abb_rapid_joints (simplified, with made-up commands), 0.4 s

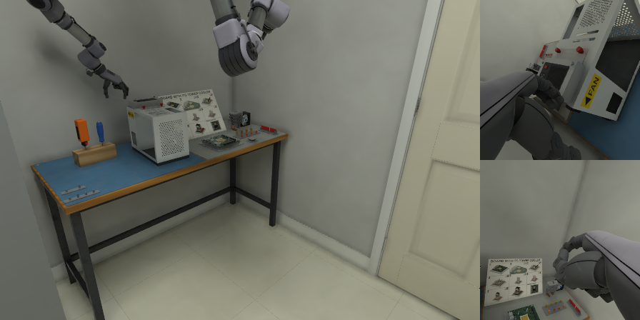R joints -7 21 136 62 -65 -6, 418 -141 1331, 13 60 -79, 75 46 47, 0, tips 33 78 95, 26 110 121, 5 40 64, -11 38 58, -27 36 55. L joints -41 67 89 113 -19 -89, 263 578 1059, 15 23 -96, -74 67 4, 72, tips 15 -3 124, 24 -90 125, 5 -90 125, -11 -40 66, -27 -37 59. Torso joints 802. Base. Camera -707 -829 1353, 78 50 -38, 54 -84 1
T_ROB_R: MoveAbsJ [-6.9,21.1,136.2,62.4,-65.3,-6.0], v10, fine, tool0;
T_ROB_R: g_MoveTo 0.0;
T_ROB_R: Set_thumb [32.6,78.2,94.8];
T_ROB_R: Set_index [26.4,109.9,121.2];
T_ROB_R: Set_middle [5.0,40.1,63.8];
T_ROB_R: Set_ring [-11.3,37.8,58.4];
T_ROB_R: Set_little [-26.8,36.1,54.7];
T_ROB_L: MoveAbsJ [-41.1,66.7,89.1,113.4,-18.8,-89.2], v10, fine, tool0;
T_ROB_L: g_MoveTo 71.7;
T_ROB_L: Set_thumb [15.0,-3.4,124.4];
T_ROB_L: Set_index [24.4,-90.0,125.2];
T_ROB_L: Set_middle [5.0,-90.2,124.8];
T_ROB_L: Set_ring [-11.3,-40.2,65.8];
T_ROB_L: Set_little [-27.0,-37.2,59.3];
Set_torso [801.7];
Set_base [0.0,0.0,0.0];

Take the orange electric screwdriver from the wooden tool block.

T_ROB_R: MoveAbsJ [-6.9,21.1,136.3,62.3,-65.3,-6.0], v10, fine, tool0;
T_ROB_R: Set_thumb [32.8,78.2,94.8];
T_ROB_R: Set_index [26.0,110.0,121.1];
T_ROB_R: Set_middle [5.0,40.2,64.0];
T_ROB_R: Set_ring [-11.1,37.9,58.3];
T_ROB_R: Set_little [-26.6,35.4,55.3];
T_ROB_L: MoveAbsJ [-35.5,60.8,73.5,133.0,-23.3,-111.4], v200, fine, tool0;
T_ROB_L: g_MoveTo 71.9;
T_ROB_L: Set_thumb [15.2,-4.1,124.4];
T_ROB_L: Set_index [24.4,-90.2,125.2];
T_ROB_L: Set_middle [5.0,-90.3,124.8];
T_ROB_L: Set_ring [-11.8,-39.8,65.1];
T_ROB_L: Set_little [-27.5,-37.1,59.4];
Set_base [0.0,0.1,0.0];
